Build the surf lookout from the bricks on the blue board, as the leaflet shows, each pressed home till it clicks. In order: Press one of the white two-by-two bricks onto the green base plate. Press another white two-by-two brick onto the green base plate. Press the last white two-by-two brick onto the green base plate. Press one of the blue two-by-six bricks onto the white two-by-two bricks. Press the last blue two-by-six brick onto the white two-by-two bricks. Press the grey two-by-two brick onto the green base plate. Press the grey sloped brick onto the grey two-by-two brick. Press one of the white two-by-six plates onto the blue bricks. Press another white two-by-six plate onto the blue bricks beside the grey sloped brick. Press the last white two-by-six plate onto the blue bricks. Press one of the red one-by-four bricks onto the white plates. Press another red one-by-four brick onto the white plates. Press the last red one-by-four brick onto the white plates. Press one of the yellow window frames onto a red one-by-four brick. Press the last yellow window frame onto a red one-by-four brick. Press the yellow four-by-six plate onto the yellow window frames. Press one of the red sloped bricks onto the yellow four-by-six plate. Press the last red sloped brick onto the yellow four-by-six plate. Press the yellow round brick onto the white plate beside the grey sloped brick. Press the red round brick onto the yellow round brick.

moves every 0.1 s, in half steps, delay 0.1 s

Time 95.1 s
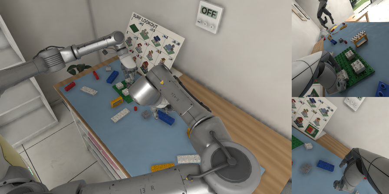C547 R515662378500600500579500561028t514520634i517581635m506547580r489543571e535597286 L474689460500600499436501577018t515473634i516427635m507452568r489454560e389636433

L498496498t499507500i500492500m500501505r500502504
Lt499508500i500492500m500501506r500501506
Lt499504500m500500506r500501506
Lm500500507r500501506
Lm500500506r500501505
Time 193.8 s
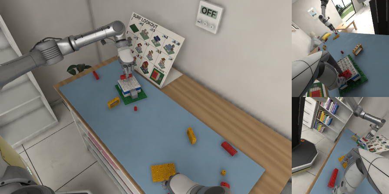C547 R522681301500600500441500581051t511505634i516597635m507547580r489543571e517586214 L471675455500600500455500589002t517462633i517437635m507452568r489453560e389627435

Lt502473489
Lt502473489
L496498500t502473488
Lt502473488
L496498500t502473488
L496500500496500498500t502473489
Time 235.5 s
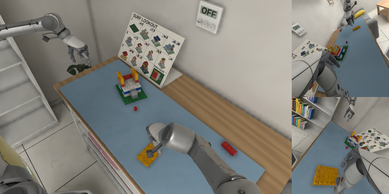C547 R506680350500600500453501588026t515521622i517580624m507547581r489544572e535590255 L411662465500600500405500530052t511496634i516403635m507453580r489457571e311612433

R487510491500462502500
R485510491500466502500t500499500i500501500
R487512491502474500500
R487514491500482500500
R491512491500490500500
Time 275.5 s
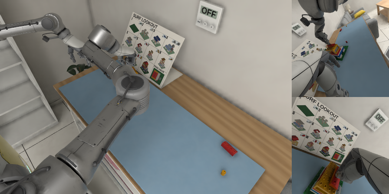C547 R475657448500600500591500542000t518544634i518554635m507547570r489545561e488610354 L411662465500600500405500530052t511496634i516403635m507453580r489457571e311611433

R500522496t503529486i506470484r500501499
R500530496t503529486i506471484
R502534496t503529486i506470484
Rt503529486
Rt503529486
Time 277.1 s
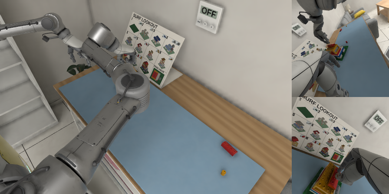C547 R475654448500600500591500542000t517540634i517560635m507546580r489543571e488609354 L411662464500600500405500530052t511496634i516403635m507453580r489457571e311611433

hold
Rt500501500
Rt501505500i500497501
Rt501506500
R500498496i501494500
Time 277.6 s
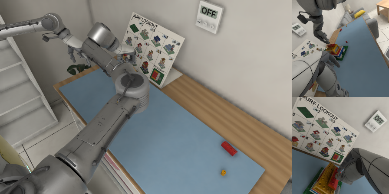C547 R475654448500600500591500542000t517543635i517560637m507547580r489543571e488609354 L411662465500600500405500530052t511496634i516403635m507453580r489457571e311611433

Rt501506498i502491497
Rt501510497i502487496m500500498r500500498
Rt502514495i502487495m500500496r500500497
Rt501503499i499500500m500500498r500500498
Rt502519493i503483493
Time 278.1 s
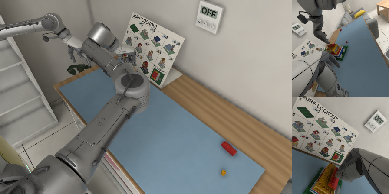C547 R475654448500600500591500542000t517544635i518556636m507547577r489543569e488609354 L411662465500600500405500530052t511496634i516403635m507453580r489457571e311611433

Rt503526489i505474488m500500498r500501498
Rt503526489m500500497r500500497
Rt502522491i503477490m500500497r500500497
Rt502521492i503479491m500500497r500500497
Rt502519493i503480492m500500497r500501498
Rt502518493i503482493
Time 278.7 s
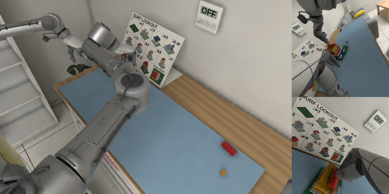C547 R475654448500600500591500542000t518546635i519556636m507548573r489544565e488609354 L411662465500600500405500530052t511496634i516403635m507453580r489457571e311611433

Rt502514494i501485494
Rt501504499i501497499m500500502r500500502
Rt500502499i500500501m500500505r500499504
Rm500500506r500499505
Rt503523491i504478491m500500502r500500501
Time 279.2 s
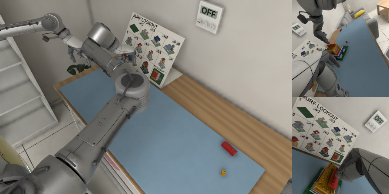C547 R475654448500600500591500542000t517544635i518557636m507547575r489544567e488609354 L411662465500600500405500530052t511496634i516403635m507453580r489457571e311611433

Rt503527489i505473488m500500497r500501497
Rt503526489i505475488r500500497
Rt501514495i502486495m500500497r500501497
Rt502516494i503484494
Rt502520492i503481492m500500499
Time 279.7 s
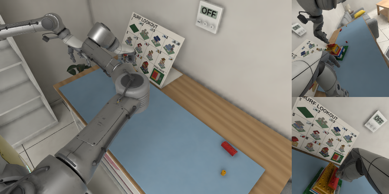C547 R475654448500600500591500542000t518545635i518556636m507547573r489545565e488609354 L411662465500600500405500530052t511496634i516403635m507453580r489457571e311611433

Rt501514495i502486495
Rt501513495i500487495r500500501
Rt502516494i501484494m500500501
Rt501510497i501491497
Rt500502500i498500500m500500504r500499503
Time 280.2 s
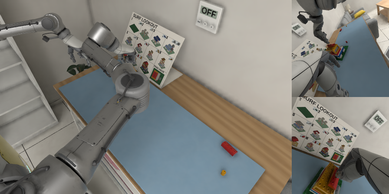C547 R475654448500600500591500542000t517544635i522554636m507547573r489545565e488609354 L411662465500600500405500530052t511496634i516403635m507453580r489457571e311611433

Rt501504499i497498499m500500505r500499504
Rt502518494i502484494m500500502r500499502
Rt502518493m500500499r500500499
Rt502518493i503482493m500500497r500500497
Rt501508497i501492497
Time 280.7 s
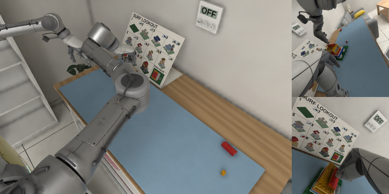C547 R475654448500600500591500542000t518545635i518555636m507547576r489544567e488609354 L411662465500600500405500530052t511496634i516403635m507453580r489457571e311611433

Rt501510497i502491497r500500499
Rt502519493i503482493
Rt503524490i505476490m500500499r500501499
Rt502517494i502482493m500500498
Rt500501500i498500500m500500501r500500501
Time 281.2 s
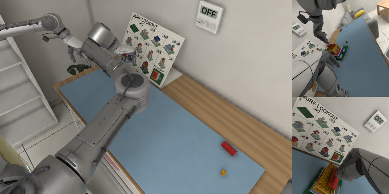C547 R475654448500600500591500542000t518545635i519555635m507547574r489545565e488609354 L411662465500600500405500530052t511496634i516403635m507453580r489457571e311611433

Rm500500503r500499503
Rm500500505r500499504
Rt501515495i502487495m500500502r500500502
Rt501514495m500500499r500500499
Rt502515494i503485494
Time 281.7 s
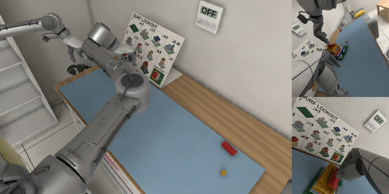C547 R475654448500600500591500542000t518545635i518556636m507547576r489544567e488609354 L411662465500600500405500530052t511496634i516403635m507453580r489457571e311611433

Rt502521492i504480492m500500497r500500497
Rt503525489i505476489m500500497r500501497
Rt503523490i504477490m500500497
Rt502516494i503484494
Rt502518493i503483493
Rt502517493
R500504496t502517493
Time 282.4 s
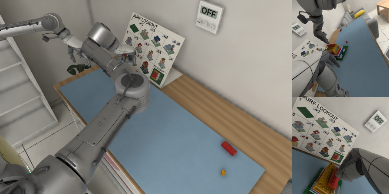C547 R475654448500600500591500542000t518545635i519556636m507547572r489545564e488609354 L411662465500600500405500530052t511496634i516403635m507453580r489457571e311611433

R500514496t502520492i503480492
R500516496t503525490i504476489
R500512496t503523491i504477490m500501499r500500499
R500510496t501513496i501488496
R500516496t501511497i501491497m500500501r500500501
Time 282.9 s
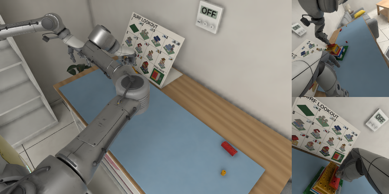C547 R475657448500600500591500542000t518545635i518555636m507548571r489545564e488611354 L411662465500600500405500530052t511496634i516403635m507453580r489457571e311611433

R500524498t501507498i501493498m500499503r500500502
R500534498t501505498i501494498m500499504r500499504
R500536498t501511496i502488496
Rt502515495i503483494m500500501r500500501
Rt502520492i504477491m500500498r500501498
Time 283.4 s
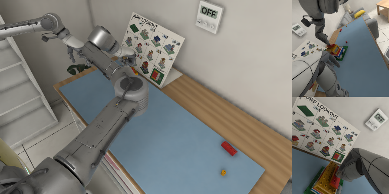C547 R474657447500600501591499542000t518546634i518557636m507547575r489544567e487612354 L411662464500600500405500530052t511496634i516403635m507453580r489457571e312612434

Rt502518493i504480492
Rt501510497i502488496r500500498
R502524498t500499500i500499500m500500502r500499501
R500504496m500500504r500499503e498496502
R503496492t502517494i503481493m500500502e502488502
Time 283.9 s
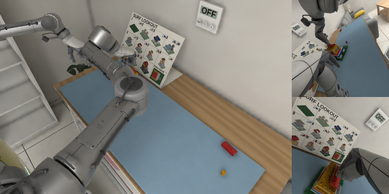C547 R475657448500600500591500542000t518545635i518557636m507547575r489544566e488611354 L411663465500600500405500530052t511496634i516403635m507453580r489457571e312612434

R505496486t503525490i505474489m500501498r500500499
R505498484t503523490i504477489m500500497r500500497
R503502488t501506498i499494498m500500498r500501497
R500510494t501511496i501489496m500500501r500500501
R500518496t502522491i504477490m500501500r500501500
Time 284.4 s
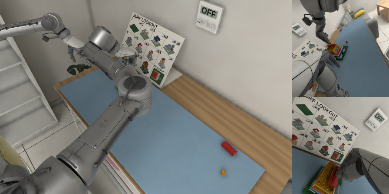C547 R475657446500600500591500542000t518546635i518557636m507547574r489545565e490610353 L411662464500600500405500530052t511496634i516403635m507453580r489457571e311612434

R502526494t502520492i504478491m500500499
R504534494t502521491i504477490m500500498r500501498
R504538494t502520491m500500498
Rt502521492i504476490
Rt502523490i504474488m500500499r500500499
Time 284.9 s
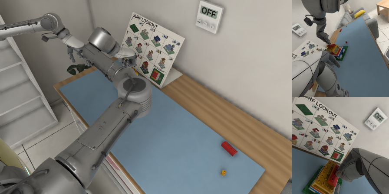C547 R475658445500600501591499542000t518546634i519556636m507548572r489545564e490612352 L411662464500600500405500530052t511496634i516403635m507453580r489457571e312612434

Rt503524489i504475488m500500499
Rt502518493i503481492
R502520498t501515494i502484493m500500501
R500506496t500505497i501494497m500499504r500499504
R505492492t499495500i500504500m500500507r500499506
R511482487t499493500i499507500m500500507r500499506
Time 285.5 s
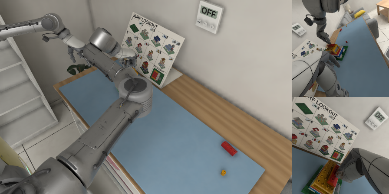C547 R476658445500600500591500542000t517544634i518557635m507547575r489544567e491611352 L411663465500600500405500530052t511496634i516403635m507453580r489457571e312612434

R528476470500502500500m500500505r500499505
R552480450500504500500e550492468
R575488435500508500500e566496453
R587492428500510500500e570502445
R592492426500512502500e571502435
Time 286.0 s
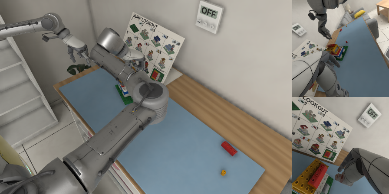C547 R490654433501600501592499538000t517538634i517563635m507547580r489543572e505610342 L411662465500600500405500530052t511496634i516403635m507453580r489457571e311611433

R592492424498514502500e563502438
R594490423498518500500t499496500i499504500e557502438
R594496423498520500500t499493500i499507500e553504434
R594502423498522500500t498490500i499510500e547498439
R594502425498526500500t498490500i499511500e543476439
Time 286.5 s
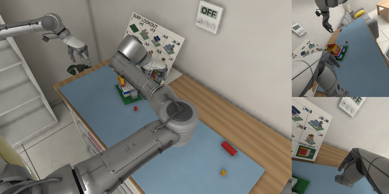C547 R514653414500600500597500523010t515532634i516569635m507547580r489543572e521610324 L411662465500600500405500530052t511496634i516403635m507453580r489457571e311611433

R592504424500528500500t498489500i500512500e539478439
R590512422500530500500t498489500i500512500e534498442
R592514424500532500500t498489500i500511500e530498446
R592520424498534500500t498489500i500511500e524484450
R590522426498538500500t498489500i500511500e519488457
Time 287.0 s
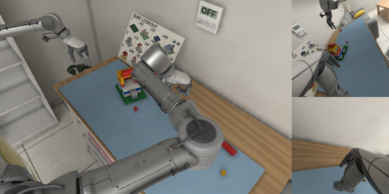C547 R538657395500600500600500496036t513515634i516587636m507547580r489543572e530606307 L411662465500600500405500530052t511496634i516403635m507453580r489457571e311611433

R588524426500540500500t498490500i500510500e517502459
R585528428500540500500e515514465
R583530432498540500500e510516475
R579532436498540500500t500499499
R575534437500540498500
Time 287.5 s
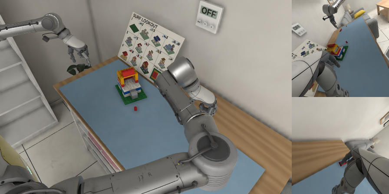C547 R560664377499600500592500461051t511505634i516597636m507547580r489543572e533608298 L411663465500600500405500530052t511496634i516403635m507453580r489457571e311612433

R573534439500540498500
R568536441500540500500
R566536445500542500500e498522506
R564536446500542498500e495520508
R560536448498538498500e493520512
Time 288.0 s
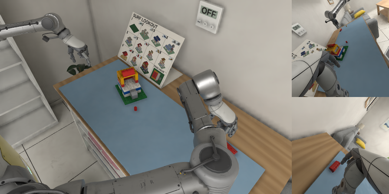C547 R578674363499600500571501430051t511505634i516597636m507547580r489543572e534614295 L411662465500600500405500530052t511496634i516403635m507453580r489457571e311611433

R556536450498536498500
R545528461500530498500
R532520472500522498500
R517510483500514498500
hold
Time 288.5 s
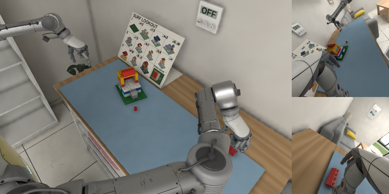C547 R588681354500600500553500415051t511505634i516597636m507547580r489543572e533618298 L411662465500600500405500530052t511496634i516403635m507453580r489457571e311611433

hold
hold
hold
R498500498
hold
hold
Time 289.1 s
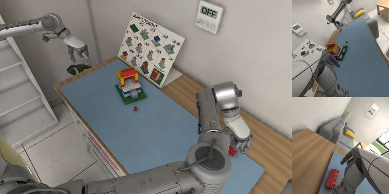C547 R588681354500600500552500415051t511505634i516597636m507547580r489543572e533618298 L411662465500600500405500530052t511496634i516403635m507453580r489457571e311611433

R498502498
R498518500
R498536500t500503500i500499500
R498542498t501506501i500496500
R498536498
R498522496t501505500i500495500
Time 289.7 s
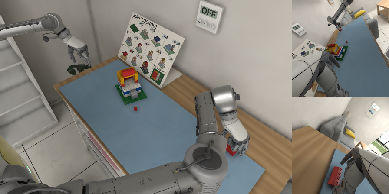C547 R588688355500600500552500415046t512509634i516595636m507547580r489543572e532623299 L411662465500600500405500530052t511496634i516403635m507453580r489457571e311611433

Ri500495500
Rt500502500i500495500
Rt500502500i500496500r500500499
Rt501515499i501485499m500500498r500500497
Rt502527496i503475496m500500496
